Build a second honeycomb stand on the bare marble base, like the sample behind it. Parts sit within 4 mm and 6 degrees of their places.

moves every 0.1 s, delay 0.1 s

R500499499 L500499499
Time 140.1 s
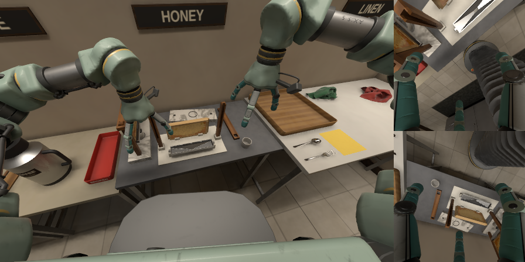C548 R548570342500600500400500494142t500418647i571541647m429541647e609524310 L458589330500600500600500506142t500582647i571459647m429459647e394542305 E497548

R500497498 L500497499
R500493498e498495502 L500493499e501495501
R500490498e498491502 L500490499e501491500
R499490499 L500490498
L500495498
hold
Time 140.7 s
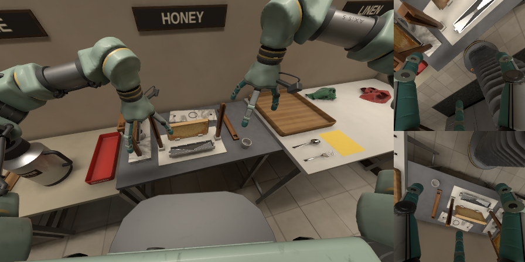C548 R548570342500600500400500494142t500418647i571541647m429541647e609523310 L458589330500600500600500506142t500582647i571459647m429459647e394541305 E497548

R500499499
hold
hold
hold
B501499499
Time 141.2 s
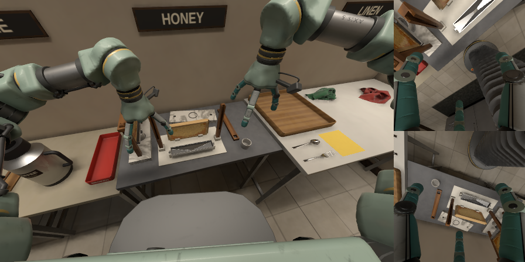C548 R548570342500600500400500494142t500418647i571541647m429541647e609523310 L458589330500600500600500506142t500582647i571459647m429459647e394541305 E497548

B506493494
B515484486
B524474476
B531466468
B537458462
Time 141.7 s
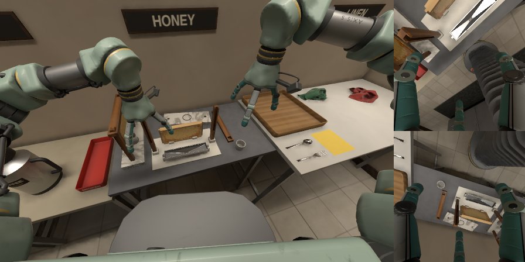C548 R549569343501600500400501494142t500418647i571541647m429541647e609524311 L459589332501600500600499507142t500582647i571459647m429459647e394542305 E497548

B542453457
B545449454
B546448453
B545449454
B542452456
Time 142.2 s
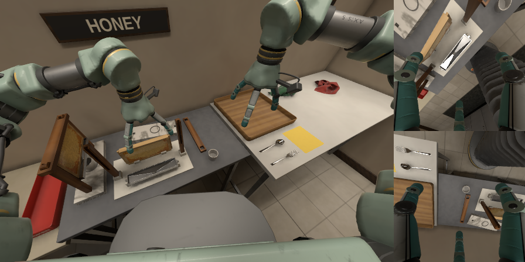C548 R548570342500600500400500494142t500418647i571541647m429541647e609523309 L458589330500600500600500506142t500582647i571459647m429459647e394541305 E497548

B538457460
B533463466
B526472474
B517481482
B508491491
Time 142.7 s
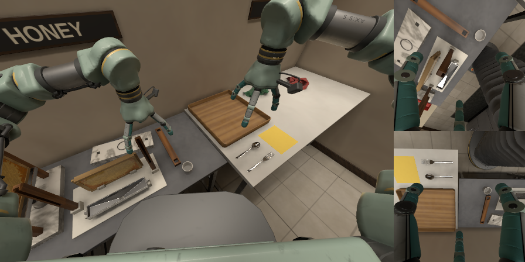C548 R547570341499600500400499494142t500418647i571541647m429541647e607523308 L458589329499600500600501506142t500582647i571459647m429459647e392541304 E497548

hold
hold
hold
hold
hold
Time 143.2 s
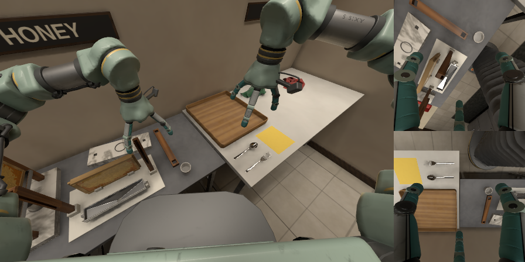C548 R548569342500600500400500493142t500418647i571541647m429541647e610523311 L458588330500600500600500506142t500582647i571459647m429459647e394541306 E497548

hold
hold
hold
hold
hold
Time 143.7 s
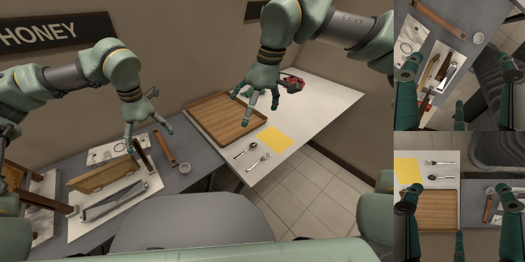C548 R548570342500600500400500494142t500418647i571541647m429541647e609523309 L458589330500600500600500506142t500582647i571459647m429459647e393541305 E497548

hold
hold
E505500
E525500
E558499
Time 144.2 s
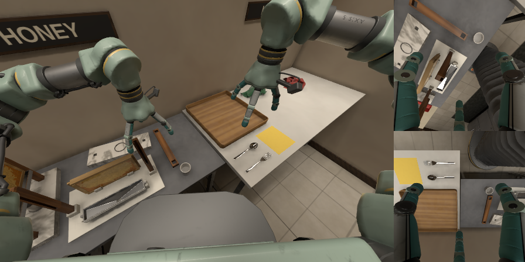C548 R549570342500600500400500494142t500418647i571541647m429541647e609523309 L459589331500600500600500506142t500582647i571459647m429459647e394541306 E497548

E593499
E619498
E629498
E621498
E596499
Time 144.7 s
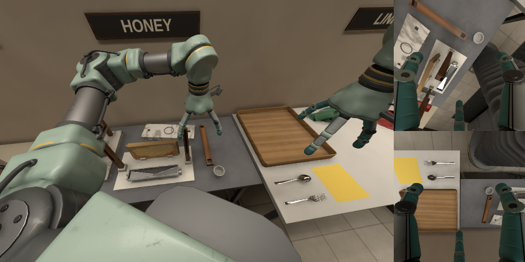C548 R590570313500600500407500536142t500418647i571541647m429541647e631523258 L504589340500600500593500464142t500582647i571459647m429459647e435542345 E522547

E560499
hold
hold
hold
hold
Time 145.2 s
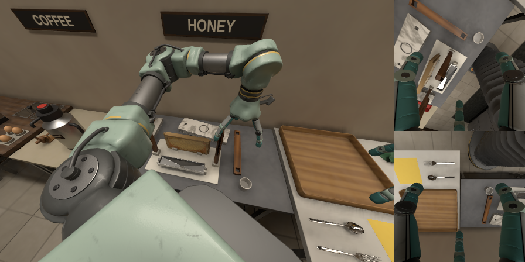C547 R611570280500600500424500565142t500418647i571541647m429541647e632524214 L539589334500600500576500435142t500582647i571459647m429459647e476542361 E541547

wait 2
L494498503500494500500t500495500i495503500m505503500
L489497508500488500500t500488500i489506500m511506500
L482496515500479500500t500488500i490506500m510506500
L477495519500473500500t500491500i491505500m509505500
L474497521500470500500t500494500i490506500m510506500
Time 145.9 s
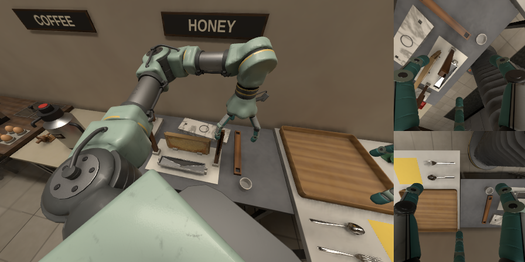C547 R611570280500600500424500565142t500418647i571541647m429541647e632524213 L536588337500600500584500446123t500570647i560465647m440465647e472542362 E541547

L475500520500471500500t500495500i490506500m510506500
L481507515501478500500t500495500i491505500m509505500
L488512509501486500500t500493500i490506500m510506500
L494512504t500492500i490506500m510506500
Lt500492500i490506500m510506500
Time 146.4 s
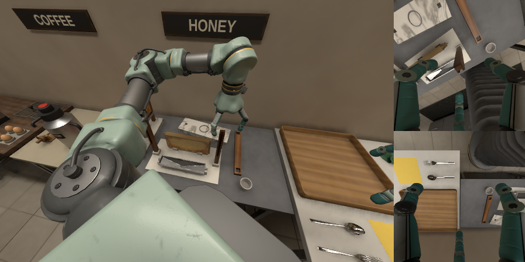C547 R612570280500600500424500565142t500418647i571541647m429541647e632524213 L528590344500600500597500476098t500561647i547473647m453473647e462545362 E541547

Lt500491500i491505500m509505500
L500499499t500491500i496502500m504502500
Lt500492500i497502500m503502500
Lt500498500
Lt500494499i489506498m511506498
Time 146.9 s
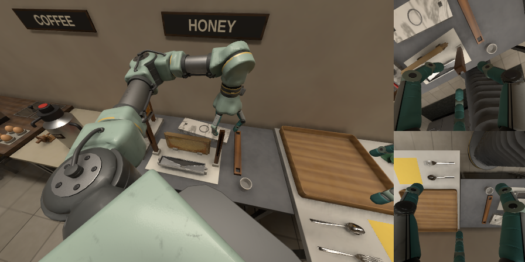C547 R611570280500600500424500565142t500418647i571541647m429541647e632524213 L528592344500600500598500478071t500547647i536479647m464479647e461546362 E541547

Lt500496500i499500500m501500500
L499497498t500495500
hold
Li502499500m498499500
hold
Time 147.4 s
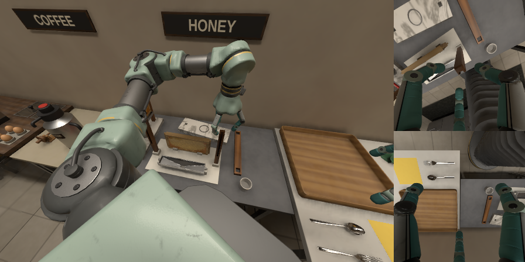C547 R611570280500600500424500565142t500418647i571541647m429541647e632524213 L528592344500600500597500478065t500541647i534480647m466480647e461546362 E541547

hold
L500509499t500491500i492505500m508505500
L500521499499500500500t500497499i496502499m504502499
L500534499t500489497i486508496m514508496
L499542499t500495500i496503500m504503500
L499546499t500497501i498502501m502502501
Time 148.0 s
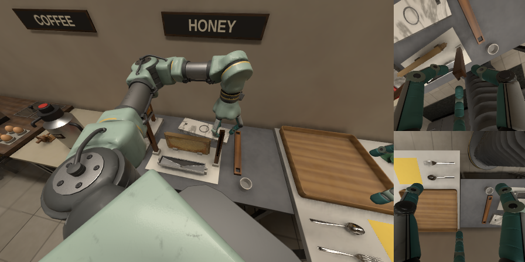C547 R611570280500600500424500565142t500418647i571541647m429541647e632524213 L528599344500600500597500478044t500532645i525485645m475485645e461549363 E541547

L499547499t500498502i501500502m499500502
L499543499t500492498i490506497m510506497
L499538499t500498500i499500500m501500500
L499529499
L499522499t500503501
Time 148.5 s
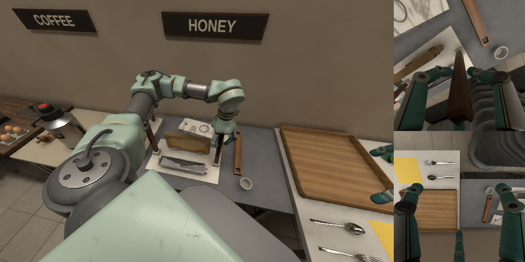C547 R611570280500600500424500565142t500418647i571541647m429541647e632524213 L528617344500600499597500478035t500527646i522488646m478488646e460560362 E541547

L500512499
hold
hold
hold
hold
Lt500495500i496502500m504502500
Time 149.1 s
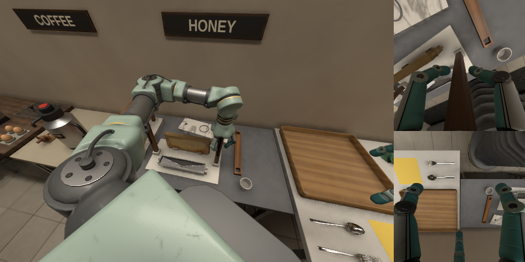C547 R612570280500600500424500565142t500418647i571541647m429541647e632524214 L528621344500600500598500478041t500529647i525486646m475486646e460563362 E541547

hold
Lt500495500i496502500m504502500
Lt500495500i496502500m504502500
Lt500495500i496502500m504502500
Lt500495500i496503500m504503500
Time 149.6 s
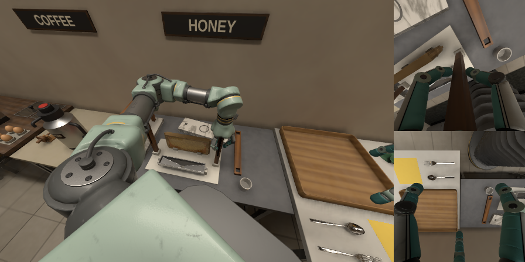C547 R612570280500600500424500565142t500418647i571541647m429541647e632524214 L528621344500600500598500478029t500521647i520488646m480488646e460563362 E541547

Lt500495500i496503500m504503500
Lt500499500i500501500m501501500
Lt500491496i489506494m512506494
Lt500482490i478512486m523512486
Lt500476486i471515479m529516479
Lt500478487i472514481
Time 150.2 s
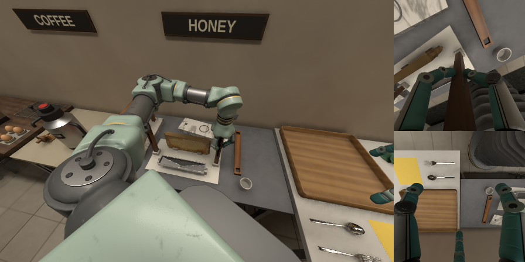C547 R612570280500600500424500565142t500418647i571541647m429541647e632524214 L528621344500600500597499478018t500516646i516493645m484493646e460564362 E541547

Li472512482m528510482
Lm525505485
Lt500482489
hold
Li472511482m526504485
hold
L498499499
L498490499
L498480499i472512481m527503485
L500467502500498501500t500486491i474511483m525501487e504484502
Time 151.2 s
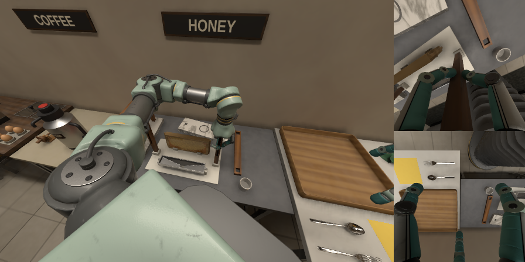C547 R611570280500600500424500565142t500418647i571541647m429541647e632524213 L528621344501600499597499478013t500513644i515493645m486497644e459563362 E541547

L503462508501495501500t500487492i475511484m524501487e506482502
L508465523500487501500t500488493
L514473539500480501500i474510483
L514483552500473500500t500489494i472511482m526504485
L510492557501470500500t500487492i470512479m528506482
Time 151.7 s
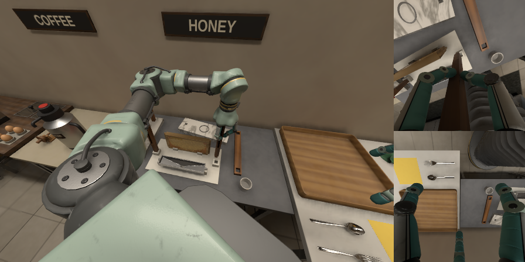C547 R611570280500600500424500565142t500418647i571541647m429541647e632524214 L530609350500600499599500489012t500511643i516494645m486494644e461557363 E541547

L501496559501468500500i469512479
L493498558501468500500t500488493
L483498558501468500500
L475498557501468500500i469511478
L466498556501469501500i468511478
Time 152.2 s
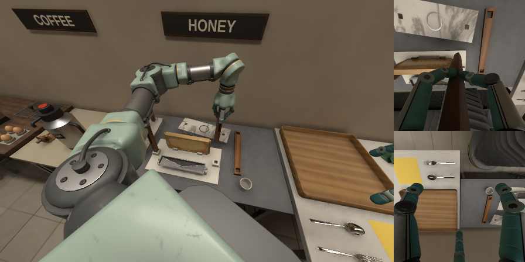C547 R611570279500600500424500565142t500418647i571541647m429541647e632524213 L531607374500600499594500533012t500510643i515494645m487494644e461555362 E541547

L460498554500470501500t500489494
L455499550500472500500
L451499547500473500500m529506482
L448498544501475500500
L445498541501476501500t500490494i468510478m529505482
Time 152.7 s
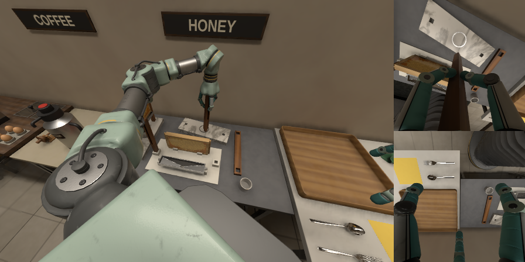C547 R611570279500600500424500565142t500418647i571541647m429541647e632524213 L515607397500600499572501569012t500510643i515494645m486494644e454554362 E541547

L443498539501477501500
L442499536500479500500i469510479
L444503535500480500500
L450508532500483500500t500491495
L465516524501488501500i468510479
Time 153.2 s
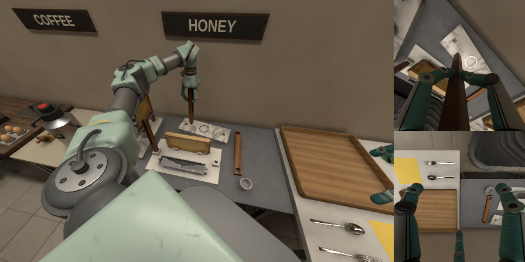C547 R611570279500600500424500565142t500418647i571541647m429541647e632524213 L494607412500600499548501587012t500510643i515493645m487493644e445554360 E541547

L482521515
L495517506i468509478
Lt500492495
hold
Lt501492496i468509479
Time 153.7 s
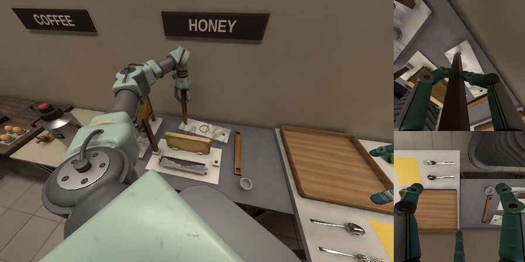C547 R612570279500600500424500565142t500418647i571541647m429541647e632524213 L483614421499600499536501593012t500510643i515493645m487493644e446556360 E541547

hold
L499498498t501493496m530504481
hold
Li468508478
Li468508479
L500497497
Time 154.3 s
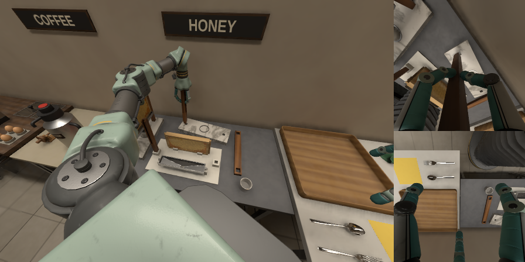C547 R612570279500600500424500565142t500418647i571541647m429541647e633524213 L483614421499600499536501593012t500510643i515493645m487493644e446557360 E541547

Lt501494497
Lt501494497i468507479
Lt501494497
Lt501494497
R500499498 Lt501494497
L501499498501499499500t501495497
L502501499502498498500t501495497
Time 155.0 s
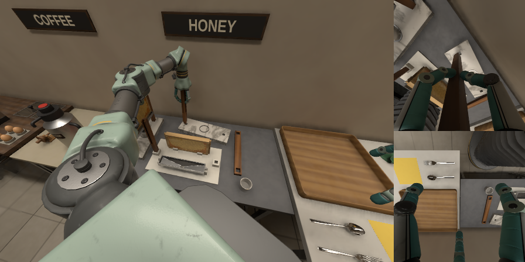C547 R612570279500600500424500565142t500418647i571541647m429541647e632524213 L482614421499600499536501593012t500510643i515493645m487493644e446556360 E541547

L502501499502497498500t501495497i467507478
Lt501495497m530505481
Lt501495497
Lt501495497
Lt501495498i467506478
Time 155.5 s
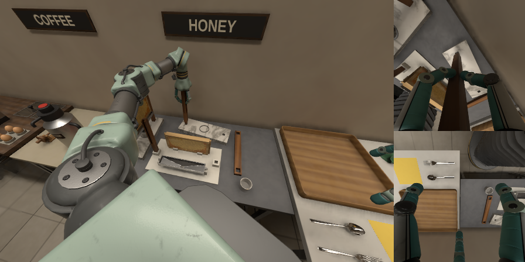C547 R612570279500600500424500565142t500418647i571541647m429541647e633524213 L483615421501600501534499594012t500510643i515493645m486493644e445557360 E541547

Lt501496498
L500499498t501496498
L499500498t501496498
L499502499t501496498
L499504499t501496498
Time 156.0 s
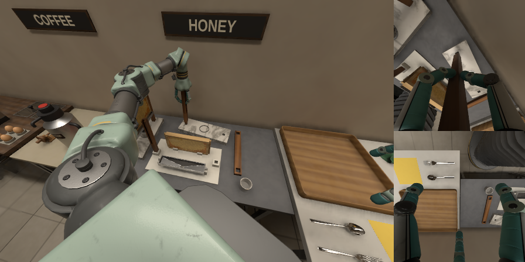C547 R612570279500600500424500565142t500418647i571541647m429541647e632524213 L483615421501600501534499594012t500510644i515492645m486493645e445558360 E541547

L499505499t501496498
L500505498t501496498
L500505498t501496498
L500504498t501496498
L500505497501500500500t501496498
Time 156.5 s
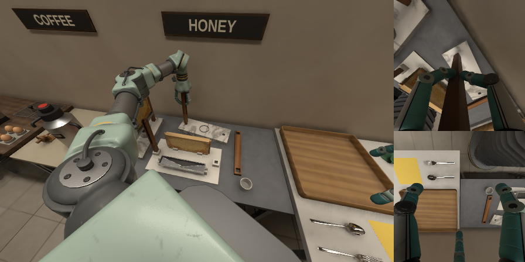C547 R612570279500600500424500565142t500418647i571541647m429541647e632524213 L483618421501600501534499594012t500510644i515492645m486493645e445559360 E541547

L500504497t501496498
L501505497t501496498
L501504497t501496498
L501505497t501496498
L500504497t501496498
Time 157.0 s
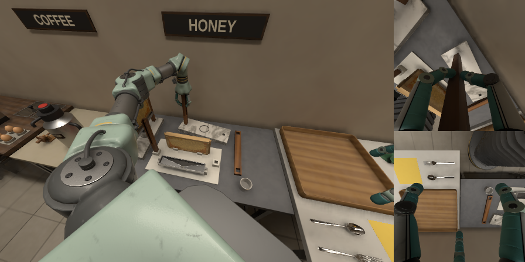C547 R612570279500600500424500565142t500418647i571541647m429541647e633524213 L483621421501600502534498594012t500510644i515492645m486493645e444560360 E541547

L500504498t501496498
L500502498t501496498
L500501498t501496498
Lt501496498
Lt501496498
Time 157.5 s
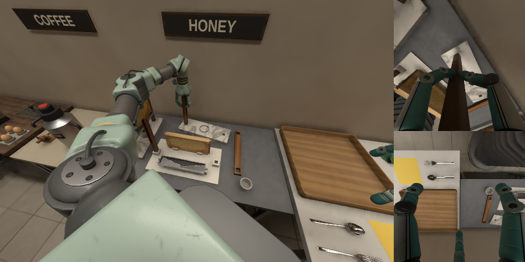C547 R612570280500600500424500565142t500418647i571541647m429541647e632524213 L483622421501600502534498594012t500510644i515492645m486493644e444561360 E541547

Lt501496498
Lt501496498
Lt501498499i483506491m515505492
L500500498t500501500i499500500m501500500
Lt500502500i501499500m499499500
Lt500502500i501498500m499498500
Lt500503500i502498500m498498500
Lt500510501i506495500m494495500
Lt500520502i516489501m484488501
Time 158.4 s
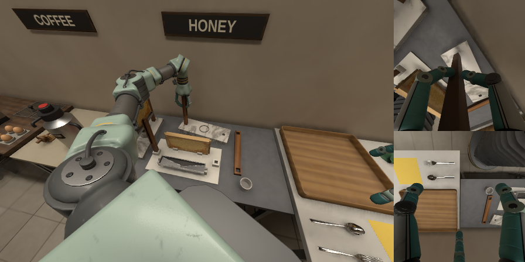C547 R612570280500600500424500565142t500418647i571541647m429541647e632524213 L483622421501600502534498594019t500513644i518491645m483492645e444561360 E541547

Lt500523502i517489501m481487501
Li511493501m487492501
Lm495497500
L499498499t500503500
L499487499
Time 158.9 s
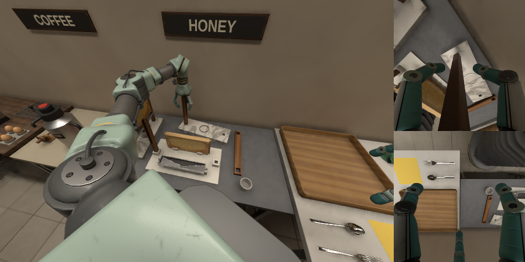C547 R612570280500600500424500565142t500418647i571541647m429541647e632524213 L483622421501600502534498594063t500539646i535480647m465480646e444561360 E541547

L499472499
L500450498
L500434497
L496425491e499465500
L490426484e491467497
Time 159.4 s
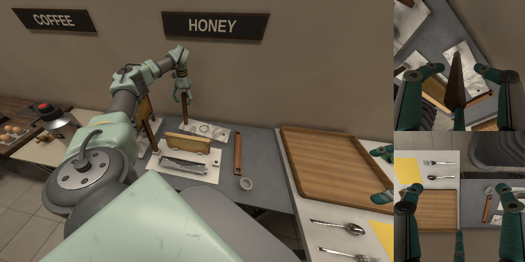C547 R612570279500600500424500565142t500418647i571541647m429541647e632524213 L483610421501600502534498594064t500540646i535480647m465480646e444555360 E541547

L478443468500498501500e467479489
L468464452500497501500
L458482440499496501500
L454491434499496500500
L453495432498495500500
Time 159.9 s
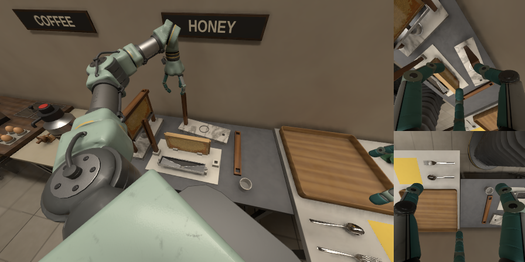C547 R611570279500600500424500565142t500418647i571541647m429541647e632524213 L474589408500600503531498595064t500540646i535480647m465480646e428547355 E541547

L453496430499495500500
L454496430498495500500
L454496431498496500500
L455498433498496500500e452510454
L458500438499496500500e457511454
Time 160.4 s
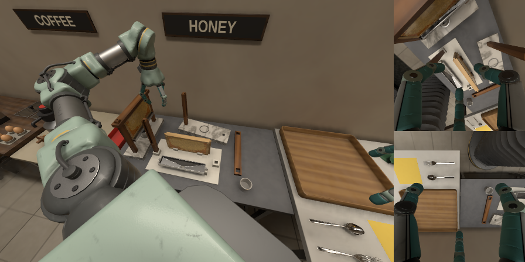C547 R612570280500600500424500565142t500418647i571541647m429541647e633524213 L455588380500600502525498597064t500540646i535480647m465480646e402550338 E541547

L468507451499497500500e467511462
L479513467499498500500e479509472
L490513483e490505485
Le498503494
hold
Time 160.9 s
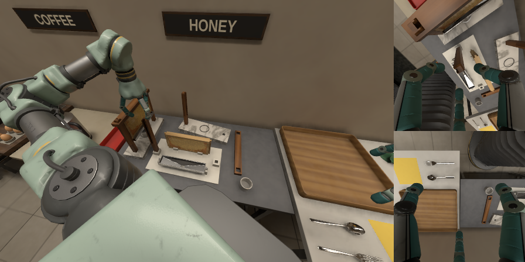C547 R612569280500600500424500565142t500418647i571541647m429541647e633523214 L443590362500600501521499598064t500540646i535480647m465480646e389553322 E541547

hold
hold
L499499498
L500504498t500493501i493504500m506503501
L500514499t500499500i497502499m502501500
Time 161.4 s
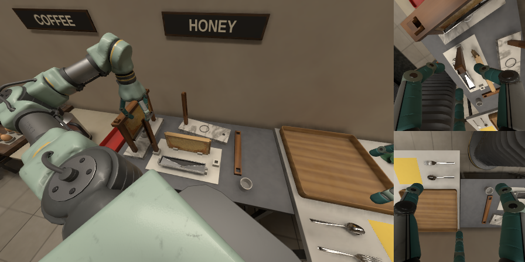C547 R612570280500600500424500565142t500418647i571541647m429541647e633524214 L443591362500600500521500598064t500540646i535480647m465480646e389554321 E541547

L501525499t500491498i487507497m512507497
L501536499t500495500i496502500m504503500
L501542498i497502501m503502501
L500546498t500497501i500500501m501501501e499510496
L500545498500499500500t500493498i490506497m510506497
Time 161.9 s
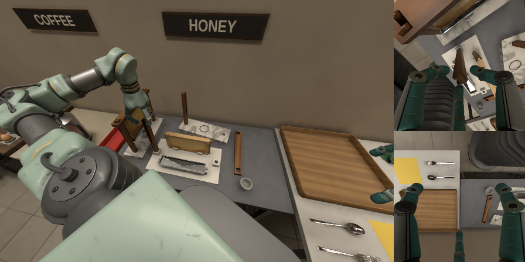C547 R612570280500600500424500565142t500418647i571541647m429541647e633524214 L443600362500600500521500598045t500532646i526485646m473485646e387555320 E541547

L500541498t500498500i499501500m501501500
L500534498i501499501m499499501
L500526499
L500517499
hold
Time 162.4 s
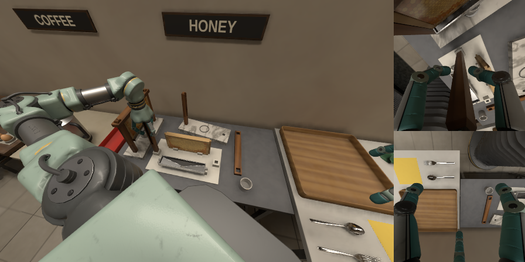C547 R612570280500600500424500565142t500418647i571541647m429541647e633524214 L443619362500600500520500598040t500528646i524486646m476486647e387558319 E541547

hold
L500500498
hold
hold
Lt500497500i497502500m503502500
Lt500495500i496503500m505503500
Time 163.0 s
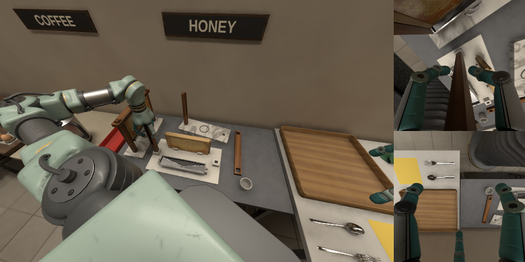C547 R612570280500600500424500565142t500418647i571541647m429541647e633524214 L443622362500600500520500598041t500529647i525486647m475486647e387559319 E541547

Lt500495500i496503500
Lt500495500i495503500m505503500
Lt500495500i495502500m505503500
Lt500495500i495503500m505503500
Lt500495500i495503500m501500500
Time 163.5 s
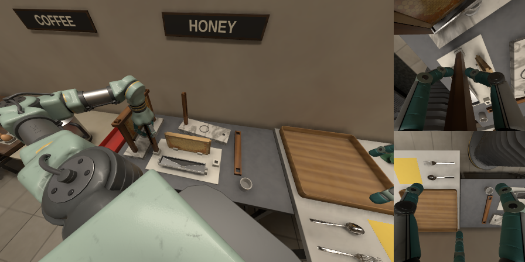C547 R612570280500600500424500565142t500418647i571541647m429541647e633524214 L443621362500600500520500598025t500520647i518490647m482489647e387559319 E541547

Lt500499500i499501499m503501499
Lt500492496i488506494m513507493
Lt500483491i478512486m524514485
Lt500477486i470516478m531518477
Li471514480m530515479
Lt500479488i472511481m530511481
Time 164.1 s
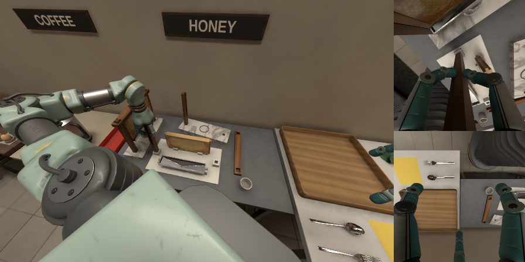C547 R612570280500600500424500565142t500418647i571541647m429541647e633524214 L443622362500600500520499598016t500516645i515495645m483496645e387559319 E541547

Lm530508481
hold
Lm531508481
hold
L499494497i471509481
L499484497
L500472498t500483490i472508483m529507483
L501460498499501501500t500488494i478504489m524504488
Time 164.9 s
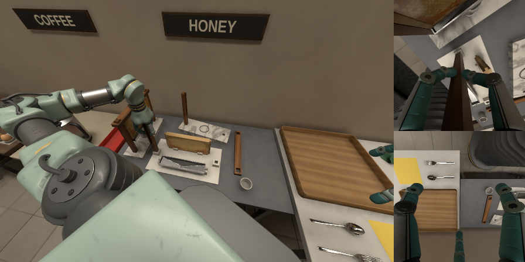C547 R612570280500600500424500565142t500418647i571541647m429541647e633524214 L443619362500600501520499598016t500514645i515495645m484495645e387559318 E541547

L503450499i478504488
L506439500500503500500t500489494i477505487e509492514
L511433502500505500500t500489494i475507486m526507486e514491522
L519431505500509500500t500487493i472509483m528509483
L530441508499515500500t500485491i469510480m531511480
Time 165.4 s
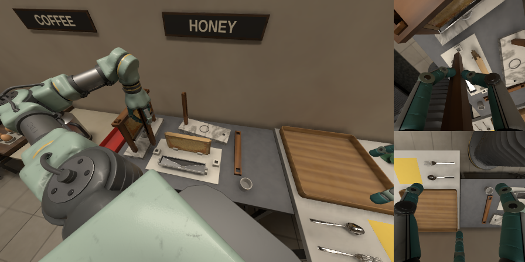C547 R612570280500600500424500565142t500418647i571541647m429541647e633524214 L444600362500600501523499597016t500513644i516493646m484493646e388556321 E541547

L546458512499522500500i468511478m532511478
L559476515499528501500
L567489518500531501500m533511478
L569495519500533500500i467511478
L569498519500533500500
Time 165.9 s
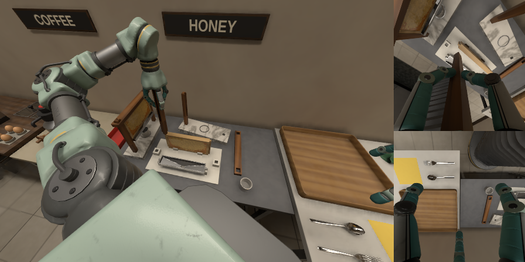C547 R612570280500600500424500565142t500418647i571541647m429541647e633524214 L463584368499600499552501586015t500512644i516493646m484493646e404549339 E541547

L569498519500533499500
L569499519501533500500
L569500519501533500500t500487492i467510478m533510478
L568504519501533500500
L567510519500532500500
